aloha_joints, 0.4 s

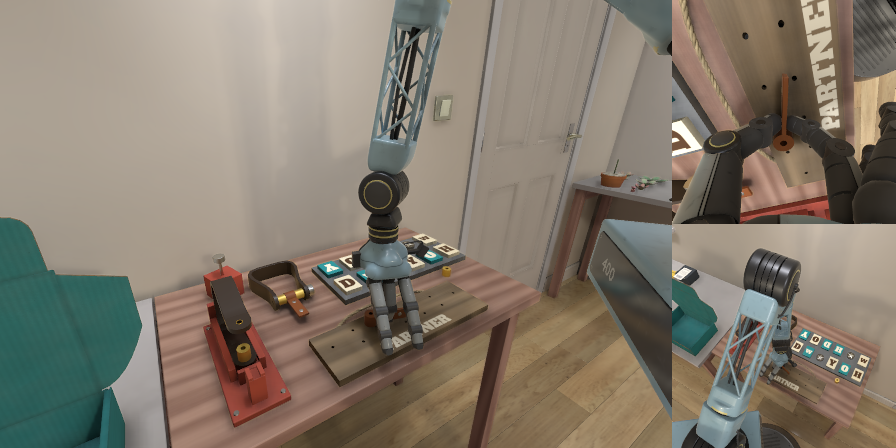R joints 37 45 8 128 -28 10 -127, 474 -226 44, -2 4 -100, -57 82 4, 1, tips 0 -14 176, 30 117 163, 0 11 177, -30 118 162. Torso joints 572. Camera 335 353 497, 36 -85 -38, -92 -38 -2
[0.640, 0.793, 0.143, 2.235, -0.492, 0.178, -2.222, 0.01, 0.000, -0.014, 0.176, 0.030, 0.117, 0.163, 0.000, 0.011, 0.177, -0.030, 0.118, 0.162, 0.572]

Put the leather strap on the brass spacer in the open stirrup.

[0.569, 0.718, 0.163, 2.258, -0.371, 0.219, -2.061, 0.00, 0.000, -0.007, 0.173, 0.030, 0.105, 0.171, 0.000, 0.000, 0.173, -0.030, 0.105, 0.171, 0.572]
